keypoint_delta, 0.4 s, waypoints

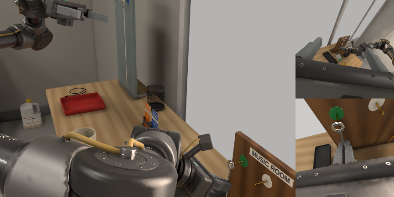R 167 457 560, 79 53 31, 36 0 -93, 4. L -159 127 877, 84 12 -54, -50 -22 -83, 110. Camera 586, 0 40 92, 100 1 0

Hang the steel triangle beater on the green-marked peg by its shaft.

R518501507501501496498501504 L500500500500500500499500500
